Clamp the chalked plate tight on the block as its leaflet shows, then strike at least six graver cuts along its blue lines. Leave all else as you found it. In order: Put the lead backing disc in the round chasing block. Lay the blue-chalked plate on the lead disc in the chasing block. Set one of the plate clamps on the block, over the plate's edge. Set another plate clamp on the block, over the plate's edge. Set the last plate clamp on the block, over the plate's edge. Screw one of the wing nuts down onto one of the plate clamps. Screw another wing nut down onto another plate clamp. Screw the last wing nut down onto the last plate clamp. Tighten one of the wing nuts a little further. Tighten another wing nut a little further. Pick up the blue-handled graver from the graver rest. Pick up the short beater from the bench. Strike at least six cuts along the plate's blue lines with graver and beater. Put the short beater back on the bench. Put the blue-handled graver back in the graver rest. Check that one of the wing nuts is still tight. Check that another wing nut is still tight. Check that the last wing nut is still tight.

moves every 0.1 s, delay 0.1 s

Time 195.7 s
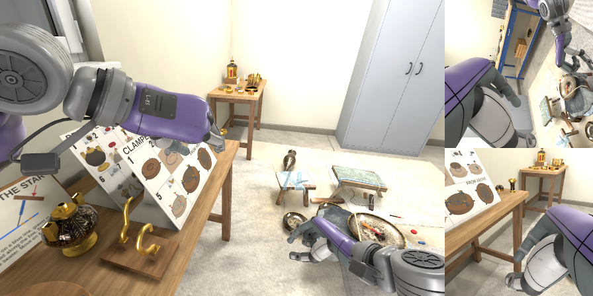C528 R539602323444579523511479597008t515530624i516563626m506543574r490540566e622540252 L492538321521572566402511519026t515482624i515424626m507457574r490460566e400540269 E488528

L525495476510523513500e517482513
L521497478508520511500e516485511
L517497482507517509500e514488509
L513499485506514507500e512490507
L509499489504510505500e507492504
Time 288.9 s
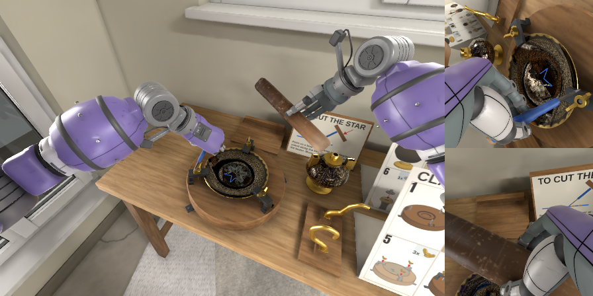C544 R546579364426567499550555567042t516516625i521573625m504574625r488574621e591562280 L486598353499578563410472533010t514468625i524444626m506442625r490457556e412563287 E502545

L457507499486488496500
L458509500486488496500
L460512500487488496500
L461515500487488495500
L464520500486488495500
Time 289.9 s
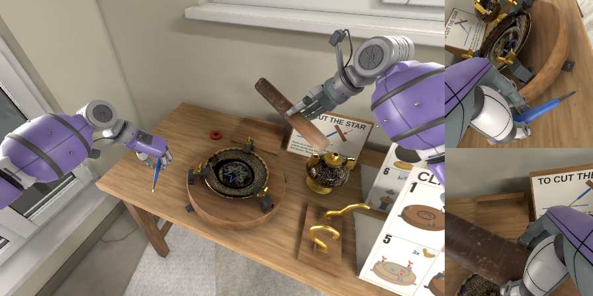C544 R546579364426567500550555567042t516516625i521573625m504574625r488574621e591562280 L448620351497599514400497496010t514468625i524444626m506442625r490457556e402565278 E502545

L495539501491492497500t502488496
L498535500496496499500
L500527500
L500518500
L500509500500500501500
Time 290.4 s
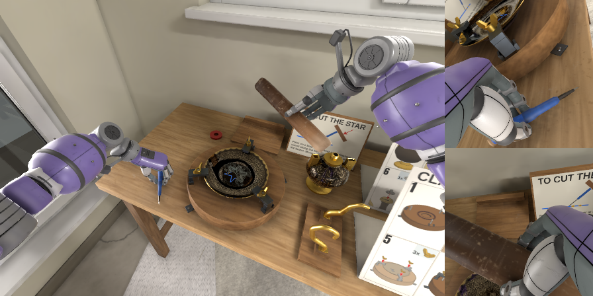C544 R546579364426567500550555567042t516516625i521573625m504574625r488574621e591562280 L446638351500600502401500486010t515468625i524444626m506443625r490457556e410572281 E502545

hold
hold
hold
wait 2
L498500500
hold
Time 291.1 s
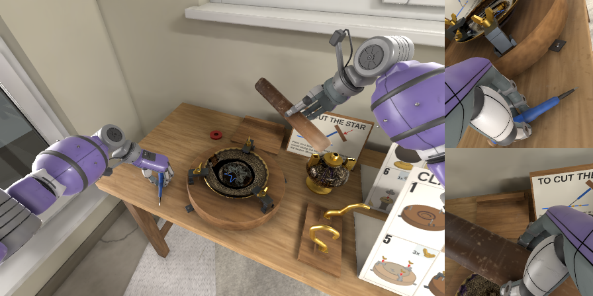C544 R546579364426567499550555567042t516516625i521573625m504574625r488574621e591562280 L446640351499600501401500486010t515468625i524444626m506443625r490457556e412572281 E502545

hold
hold
Lt500494498i500502499m500504498
Lt499500500i500501500m500501500
L500500500500500499500t500501500i500499500m500499500
Lt500501500i500498500m500498500
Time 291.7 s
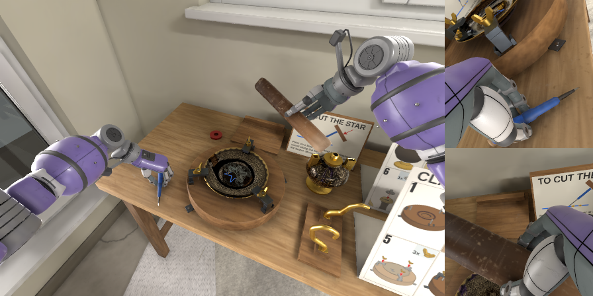C544 R546579364426567499550555567042t516516625i521573625m504574625r488574621e591562280 L446640351499600501401500486012t514470625i524443626m506442626r490457556e412572281 E502545

Lt500501500i500497500m500498500
Lt500502500i500497500m500497500
Lt500503500i500496500m500497500
Lt500502500i500495500m500497500r500501502
Lt501499500m500498500r500501505
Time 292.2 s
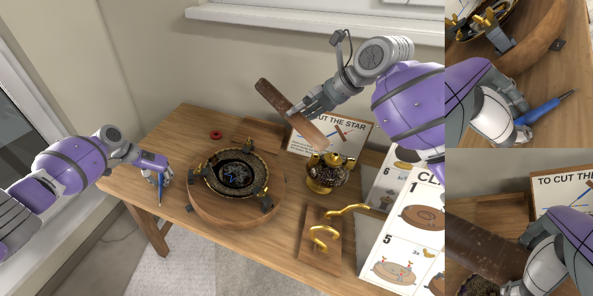C544 R546579364426567499550555567042t516516625i521573625m504574625r488574621e591562280 L446640351500600501401500486019t514473625i524439626m506438626r490457556e412572281 E502545

Li500498500r500502506
L500500500501500500500m500499500r500502506
L500499499502500500500t500499500r500501504
L500500498503499501500r500500503
L500500497504499501500e490499493
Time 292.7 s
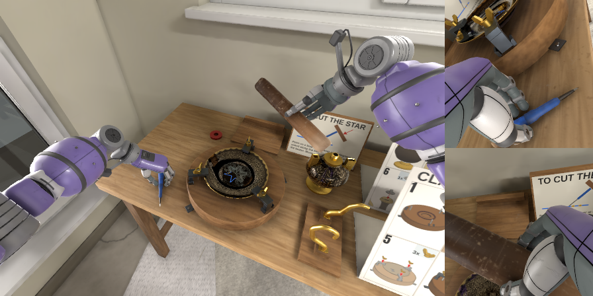C544 R546579364426567499550555567042t516516625i521573625m504574625r488574621e591562280 L446639351500600503401500486020t515471625i524436626m506436626r490460564e411572280 E502545

L500500498503500500500r500500501
hold
hold
hold
hold
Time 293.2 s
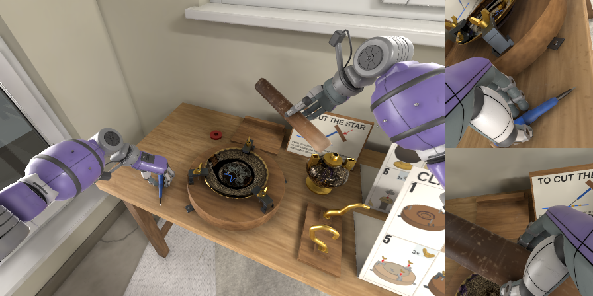C544 R546579364426567499550555567042t516516625i521573625m504574625r488574621e590562280 L446640351500600507401501486020t515471625i524436626m506436626r490460566e408572278 E502545

hold
L500500499t500493500i500506500m500506500
L501500498
Lt500493500i500506500m500506500
Lt500496499m500502499
Lt501489496i499504498m500505497r500500499
Lt502481493i498507497m499508496r500500497
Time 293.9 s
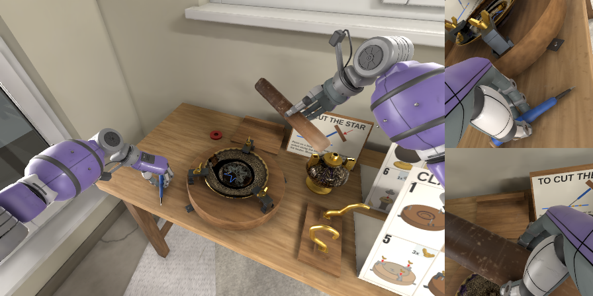C544 R546579364426567499550555567042t516516625i521573625m504574625r488574621e590562280 L446640350500600507401501486012t515467626i524441626m507440626r490460566e408572278 E502545

Lt502476491i498510496m499511495
Lt502478492r500500497
Lr500500497
hold
L500499500r500500497
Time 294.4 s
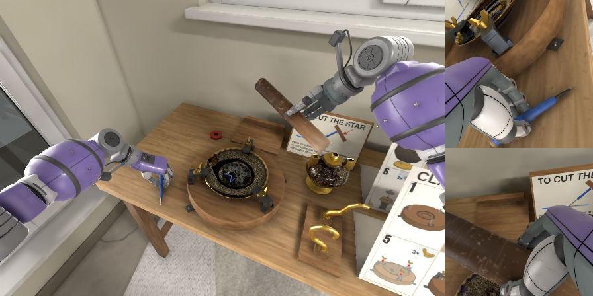C544 R546579364426567499550555567042t516516625i521573625m504574625r488574621e590562280 L446640350500600507401500486010t515465625i524441625m506440626r490460561e408573278 E502545

L500491500
R500498500 L499482500501500500500r500499497
L500473499503502501500
R499498500 L502468498505505502500
L504463499509508503500r500499499
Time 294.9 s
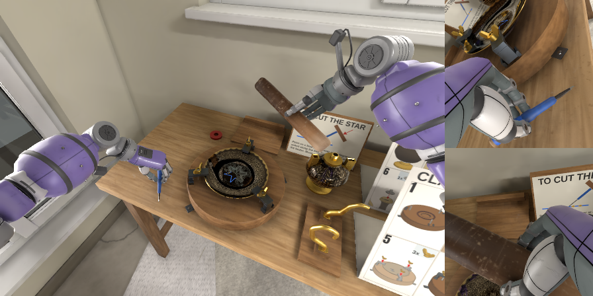C544 R546578364426567499550555567042t516516625i521573625m504574625r488574621e590561280 L446631350499600510401500488010t515465625i524441625m506441626r490459557e405570277 E502545

R500498500 L508460499512510503500
R500498500 L514461498513511504500
R500497500500499500500 L520465498513511504500
L526470499513511504500
R500498500 L531473500514512504500e501493507
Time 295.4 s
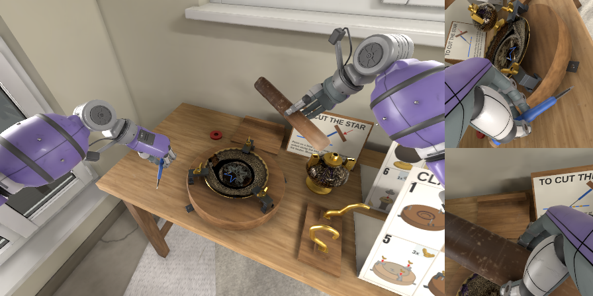C544 R546578364426567499549555568042t516516625i521573625m504574625r488574621e590561281 L454611350496594533400493506010t515465625i524441625m506441626r490458556e398565275 E502545

L535479500513512504500
R499498500 L537482500513511504500
L540485500513511504500
R500498501500499500500 L540488501513511504500
R500498501 L540491501513511504500
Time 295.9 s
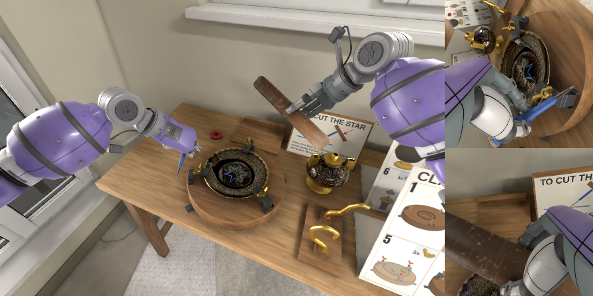C544 R545577364426567499549555568042t516516625i521573625m504574625r488574621e590561281 L474600351498583556405481524010t515465625i524441625m506441626r490458556e402563280 E502545

L540493501514511504500
R499498500 L540495500514512504500
L541495501513512504500
R500498500 L541497501513511504500
R500498500500499500500 L541500501514511504500
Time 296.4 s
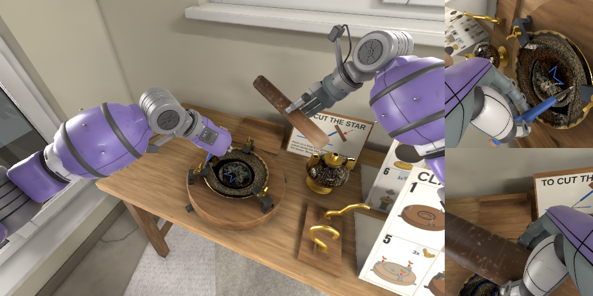C544 R545577365426567498549555568042t516516625i521573625m504574625r488574621e590560282 L496596353506566574414466537010t515465625i524441625m506441626r490458556e413565287 E502545

L539506502514511504500
R499497500 L536512502513511504500
L525521500512510503500
L512526499510509503500
R500498500 L504527499506506502500
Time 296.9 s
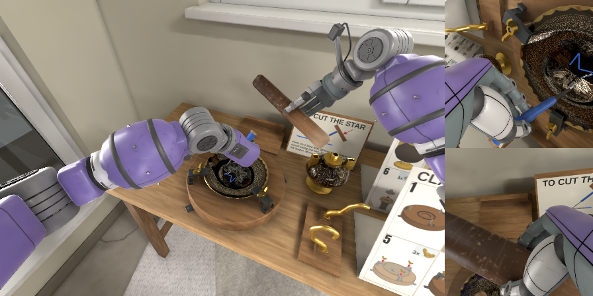C544 R545576365426567497548555568042t516516625i521573625m504574625r488574621e589560282 L514602354517548586425450543010t515465625i524441625m506441626r490458556e425570290 E502545

L501520500503502500500
R500498500500499500500 L500512499
L500503500
hold
hold
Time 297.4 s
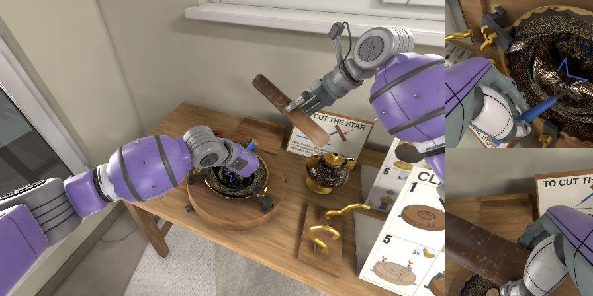C544 R545576365426568497547555569042t516516625i521573625m504574625r488574621e589560282 L515610354520544587426448543010t515465625i524441625m506441626r490458556e425573288 E502545

R499502501 L498501500500501501500
R499504502 L497502500501501501500
R498505502500499499500 L497504500
R498504502 L498505500
R499503502500499499500 L499505500
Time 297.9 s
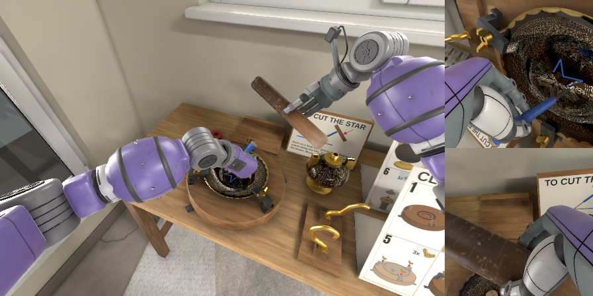C544 R544578366427568496547555569042t516516625i521573625m504574625r488574621e588560282 L514611354520544587427447544010t515465625i524441625m506441626r490458556e425574287 E502545

R500503501 L500505500
hold
R500500500
hold
hold
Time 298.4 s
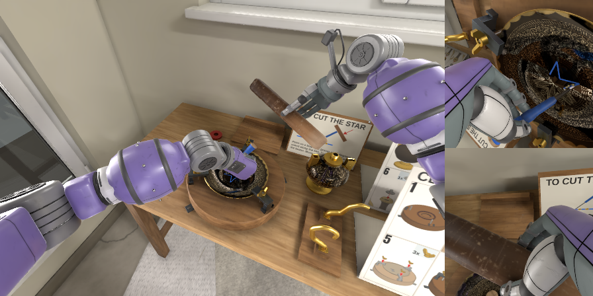C544 R544579366427569496547554569042t516516625i521573625m504574625r488574621e588560283 L514613355520544587427447544010t515465625i524441625m507440626r490458556e425574287 E502545

R501499501500499501500 L501499500
R501498501 L501498500
R501498502500499502500 L501498500
R494507500e500502499
R455550487e489528491
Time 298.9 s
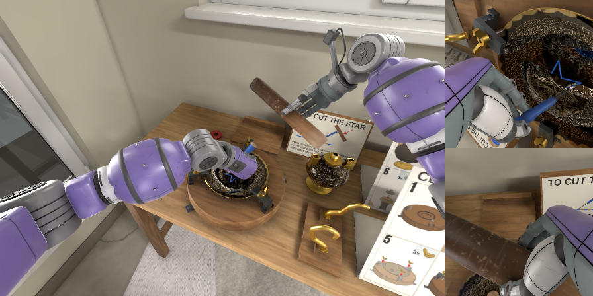C544 R544579367426567495545555570042t516516625i521573625m504574625r488574621e587560283 L514612355520544587427447544010t515465625i524441625m506441626r490458556e425574287 E502545

R426579476e477546486
R482517493e495511497
R557435518e518462512
R564430519e518457513
R526474505499499501500e506483505
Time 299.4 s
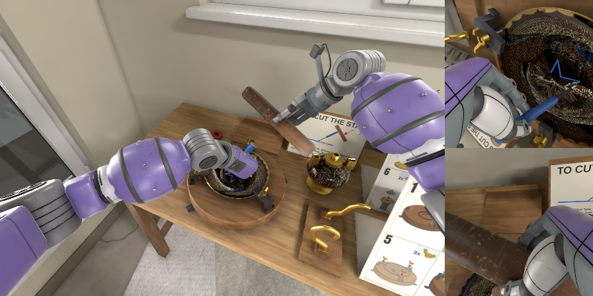C544 R543581367426567495545555570042t516516625i521573625m504574625r488574622e586564282 L514612355520544588427447544010t517466625i524442625m506441626r490458556e425574287 E502545

hold
hold
Lt499479492r500499499
hold
R501500500 L501500500
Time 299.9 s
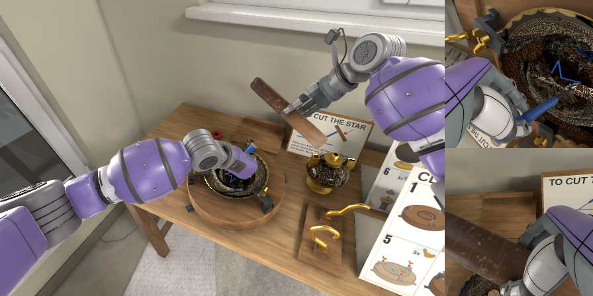C544 R544579367426566494544556570042t516516625i521573625m504574625r488574622e588559283 L514612355520544587427447544010t516466625i524442625m506440626r490457556e425574287 E502545

R501500501 L501500500
hold
hold
hold
L500491499
L500482499500501501500
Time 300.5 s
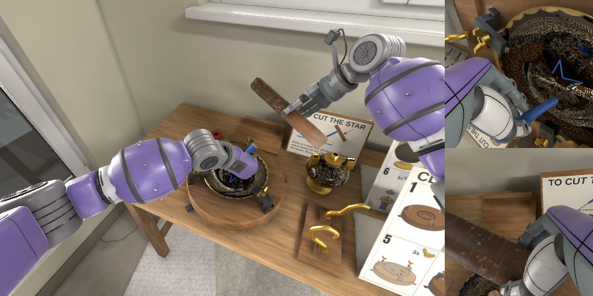C544 R545579367426566494544556570042t516516625i521573625m504574625r488574622e588559283 L514612355520544587427447544010t516466625i524442625m506440626r490457555e426574287 E502545

L499475500500502502500
L498474497499503504500
L495483488497506507500
L491496479495510511500
L489505474495511512500
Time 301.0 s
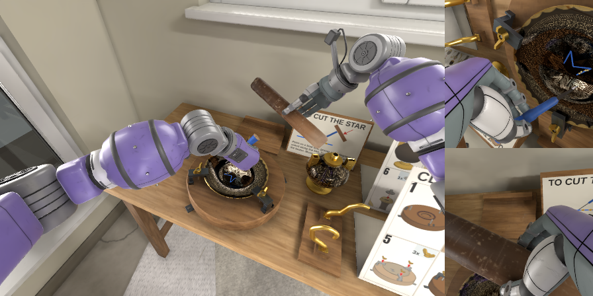C544 R545579367426566494544556570042t516516625i521573625m504574625r488574621e588559283 L513602352522547585433443548010t516466625i524442625m506440626r490457555e424568291 E502545

L489509473495511512500
L489511474495511513500
L489511474495511513500
L489510473495511513500
L489509473495511512500
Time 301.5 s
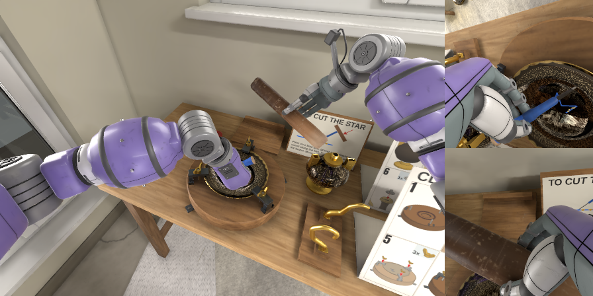C544 R545579367426566494544556570042t516516625i521573625m504574625r488574622e588559283 L508607337527560575460436566010t516466625i524442625m506440626r490457555e420563292 E502545

L489508472495511512500
L489508472495511513500
L490507473495511513500
L490507472494511512500t498479492
L489507472494511513500
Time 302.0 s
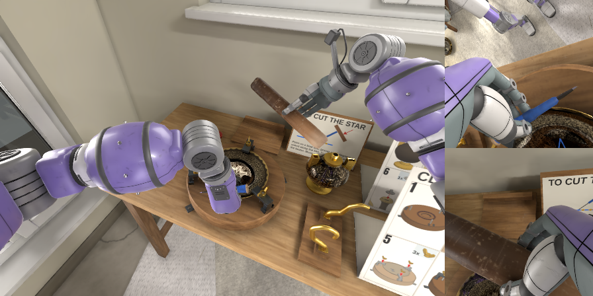C544 R545579367426566494544556570042t516516625i521573625m504574625r488574622e588559283 L502611322526573564490436576010t516466625i524442625m506440626r490457555e420561293 E502545

L489508473495511513500e506495505
L491511474495511513500
L493514478495510512500
L497518491496508509500
L501520503497506506500
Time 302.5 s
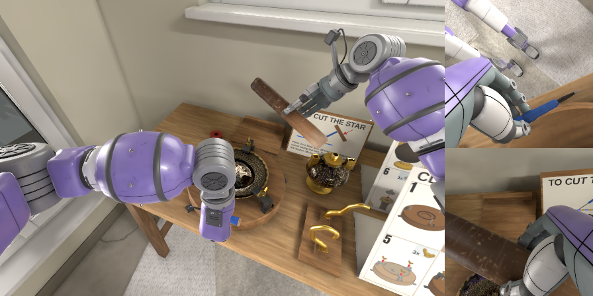C544 R545579367426566494544556570042t516516625i521573625m504574625r488574622e588559283 L496617308519583552520445581009t514465625i524442625m507440626r490457555e424560295 E502545

L502519508499503504500
L503516508t501479492m499512494
L502508505500500500500
hold
L500500500
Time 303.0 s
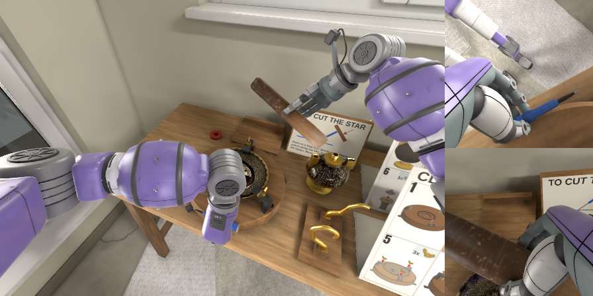C544 R545579367426567494544556570042t516516625i521573625m504574625r488574622e588559283 L497626310516586549529449581009t514465625i524442625m506440626r490457555e429563295 E502545

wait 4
L499500500
hold
hold
L500499500
hold
L500500500t502484495i498506498m500510496
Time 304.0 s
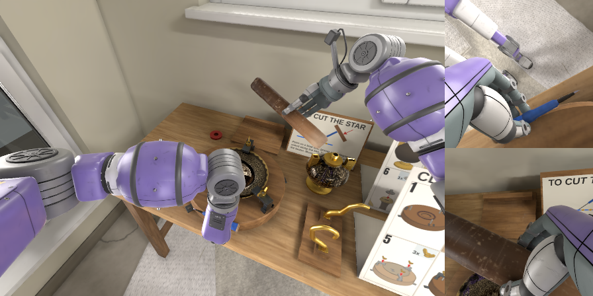C544 R545579367426566494544556570042t516516625i521573625m504574625r488574621e588559283 L497626310517586549528449581009t514465625i524442625m506440626r490457555e428563295 E502545

L500502501t501487496i498505499m500508497
L500503502t501489497i499504499m499507497
L501503502t500491497m499506497
L501503501t500492498i500503499
Lm500505498r500500501
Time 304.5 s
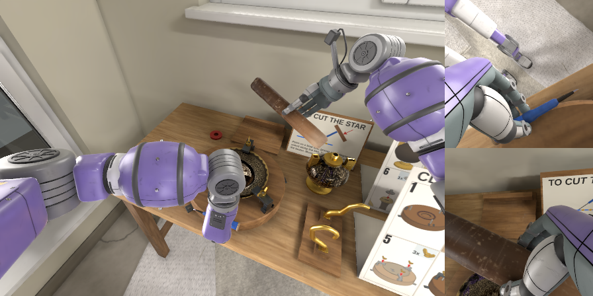C544 R545579367426566494544556570042t516516625i521573625m504574625r488574622e588559283 L497627311517586549528449581011t515466625i524442626m506440626r490457555e429563295 E502545

L500501500t500492498r500501502
L500501501t500492498i500502499
Lt500493498r500501502
L500501501
Lr500500502
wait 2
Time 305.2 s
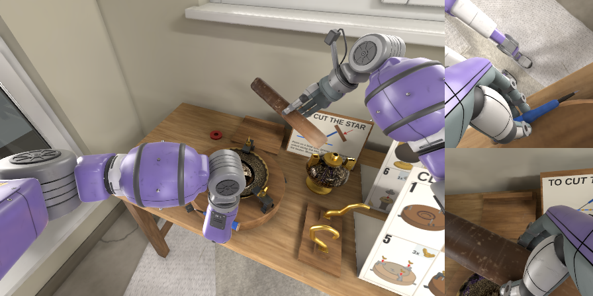C544 R545579367426566494544556570042t516516625i521573625m504574625r488574622e588559284 L497628312517586549528449581011t515467625i524442625m506440626r490458559e429563295 E502545

Lm500504498r500501501
hold
Lm500504499
hold
hold
L500502501
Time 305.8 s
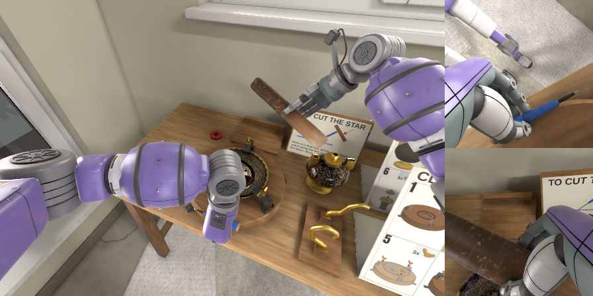C544 R545579367426566494544556570042t516516625i521573625m504574625r488574622e588559284 L497628312517586549528449581011t515467625i524442625m507439626r490459560e429563295 E502545

hold
L500502501
hold
hold
hold
hold
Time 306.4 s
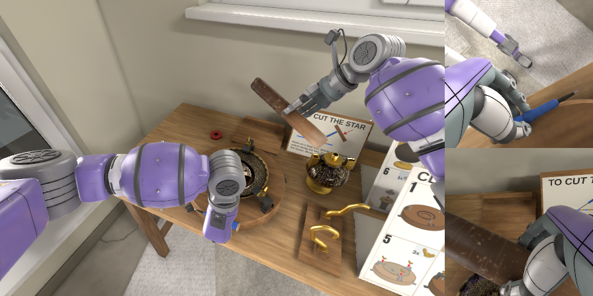C544 R545579367426566494544556570042t516516625i521573625m504574625r488574622e588559284 L497628312517586549528449581011t515467625i524442625m507440626r490459560e429563295 E502545

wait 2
Lt502489497i499504499m499507497
Rt502541486 Lt502482494i498507497m499510495r500500499
Lt503478492i498509497m499512495r500499498
Lt503478492r500499497
hold
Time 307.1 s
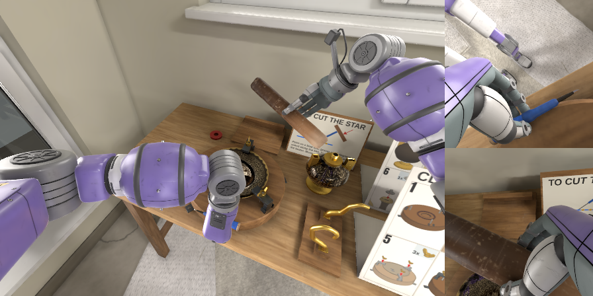C544 R545579367426566494544556570042t516516624i521573625m504574625r488574622e588559284 L497628312517586549528449581010t515466625i524442625m507440625r490458559e429563295 E502545

L500501500m499512495r500499498
L499497498
L498492495
L498487493
L498487493
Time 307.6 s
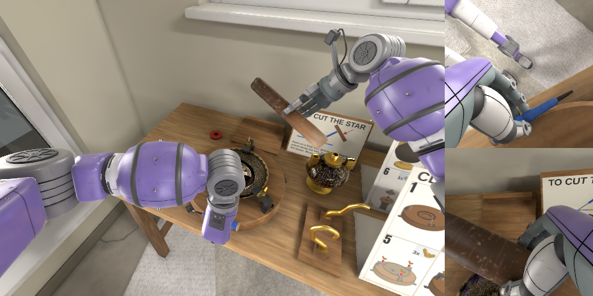C544 R545579367426566494544556570042t516516624i521573625m504574625r488574622e588559283 L496626310517586549528449581010t515466625i524442625m507440626r490457556e428563295 E502545

L499492495
L499498498
hold
hold
hold
B497505495
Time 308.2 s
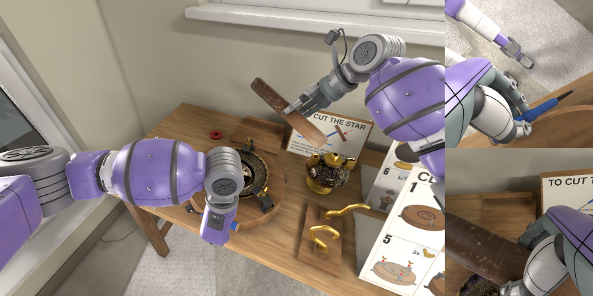C544 R545579367426566494544556570042t516516624i521573625m504574625r488574622e588559283 L496623309517586549528449581010t515466625i524442625m507440626r490457556e427562295 E502545

B492513486
B488522478
B485527473
B484528471
B485525473
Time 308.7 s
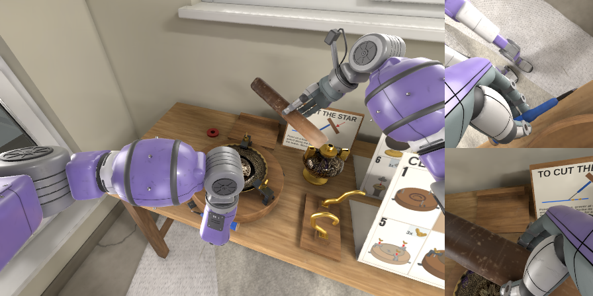C544 R545579367426567494544556570042t516516624i521573625m504574625r488574622e589559286 L496623309517586549528449581010t515466625i524442625m507440626r490457556e428562296 E502545

B488520479
B493511488
L501500501
hold
hold
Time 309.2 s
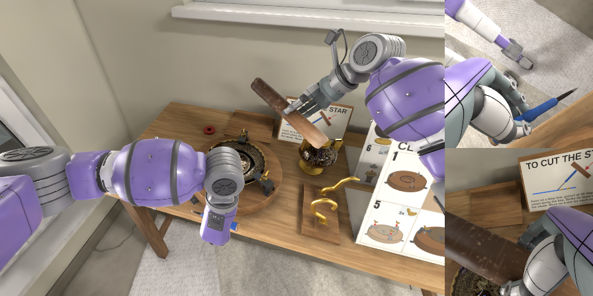C544 R545579367426567494544556570042t516516624i521573625m504574625r488574622e588559283 L496623309517586549528448581010t515466625i524442625m507440626r490457556e428562296 E502545

hold
hold
hold
hold
R501499498500501500500 L500492500
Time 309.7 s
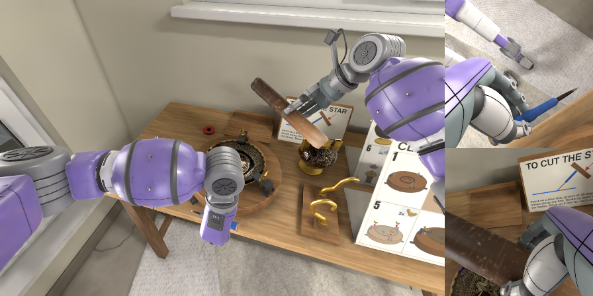C544 R545579367426566494544556570042t516516624i521573625m504574625r488574622e588559284 L496623309517586549528449581010t515466625i524442625m507440626r490457556e427562295 E502545

R501498496500503500500 L500482500
R502497495500504500500 L500473500500499499500
R502498495500505500500 L501470502500498496500
R502498494500506500500 L505473512501496491500t501479492m499512494
R502497492500506500500 L509482523502495487500
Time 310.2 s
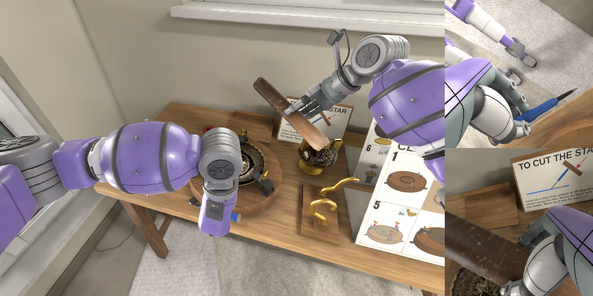C544 R545579365425567499549556567042t516516624i521573625m504574625r488574622e589561282 L497611310520585549524447581010t515466625i524442625m507440626r490457556e426557297 E502545

R503497491500507499500 L513490530502494485500
R504497490500508499500 L515495533502493484500
R504498490500508500500 L515497534502493484500
R504498490499509500500 L515497535503493484500
R503497489499509500500 L515497535503493484500
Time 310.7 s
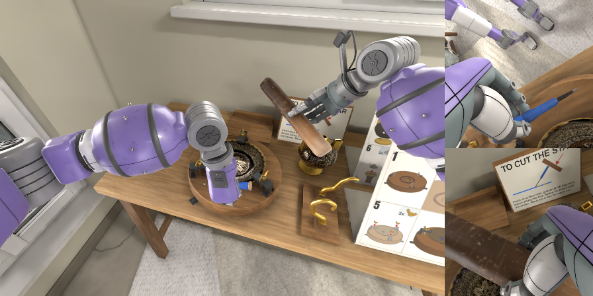C544 R547578361427567510559556559042t516516624i521573625m504574625r488574622e593563277 L505607327536575555498441581010t515466625i524442625m507440626r490457556e422558295 E502545

R504497489500509500500 L515496533503493484500
R504497489500509500500 L516495534502493483500
R503497490500508499500 L516494534502493483500
R502497492500508499500 L516494534503493484500
R502498493500507500500 L515496531503493485500
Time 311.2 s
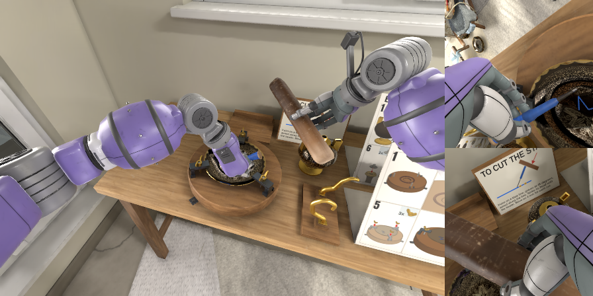C544 R549577356430568522568555548042t516516624i521573625m504574625r488574622e597564273 L513604346548560563470443577010t515466625i524442625m507440626r490457556e425562294 E502545

R502498493500505500500 L513502525502494486500
R502498494500504500500 L509511518502495488500
R502497495500504500500 L505516509502497492500
R502498496499504500500 L501517502
L500511499e500502499
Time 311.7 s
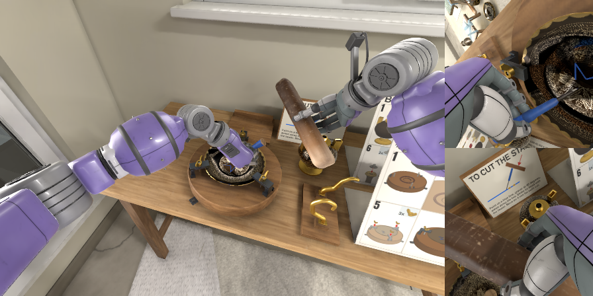C544 R550576353432568529573555541042t516516624i521573625m504574625r488574622e598565271 L519607357554548570453449572010t515466625i524442625m507440626r490457556e430569292 E502545

R500499499
hold
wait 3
R499498500
hold
hold
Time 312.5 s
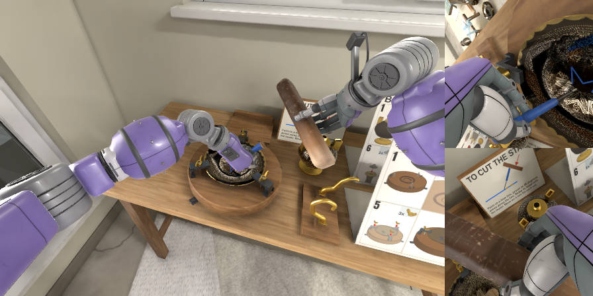C544 R550576353433568529573555540042t516516624i521573625m504574625r488574622e598565271 L519609356554548570453449572010t515466625i524442625m507440626r490457556e429569292 E502545

L500500500
R500499499
hold
R501502500501500500500 L499501500
R501505501 L499502501
R501506501 L499504501500500499500
R501505501501500501500 L500506500
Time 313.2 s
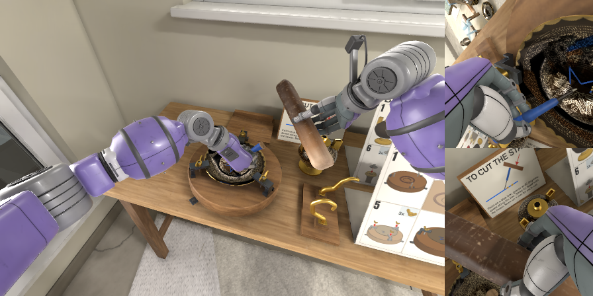C544 R550578353433568529573555541042t516516624i521573625m504574625r488574622e598566270 L518610357554547570453449572010t515466625i524442625m507440626r490457556e429569292 E502545

R501505501 L499507500
R502504501 L500506500
R501502500
hold
hold
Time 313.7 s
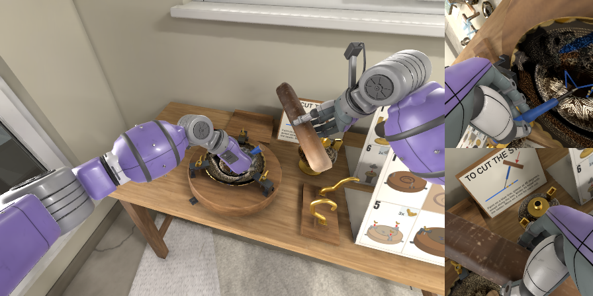C544 R551580353432567530573555541042t516516624i521573625m504574625r488574622e598567269 L518613357554547570452449572010t515466625i524442625m507440626r490457556e430571291 E502545

hold
R500499500
hold
hold
R500498500 L499499500
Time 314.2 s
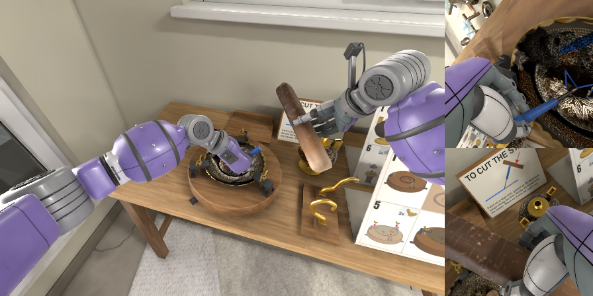C544 R551580353432567530573555541042t516516624i521573625m504574625r488574622e598567269 L518613357554547570452449572010t515466625i524442625m507440626r490457556e430571291 E502545

R500497500500499500500 L499497500
R500496501
R499497501500499500500
R470529506
R425578514e454536513
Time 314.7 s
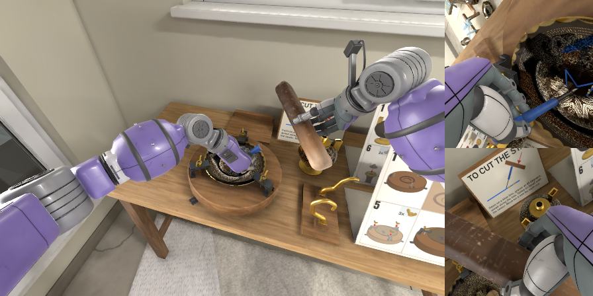C544 R549580354432567529572555542042t516516624i521573625m504574625r488574621e598567270 L518612357554547570452449572010t515466625i524442625m507440626r490457556e430571291 E502545

R451549508e472522507 L499500500
R535459492e525480493
R571425487e544463488
R542458489
hold
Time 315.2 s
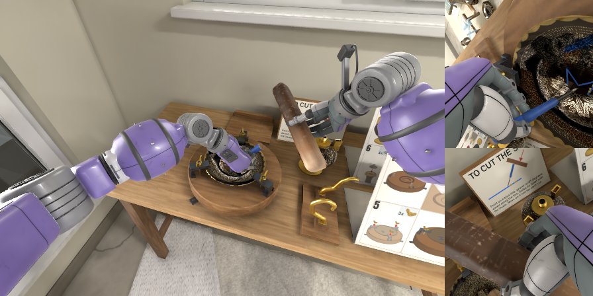C544 R550580354432567529572555542042t516516624i521573625m504574625r488574622e596567271 L518612357554547570452449572010t515466625i524442625m507440625r490457556e429570292 E502545

hold
hold
hold
R502498499
R502498499 L501500499
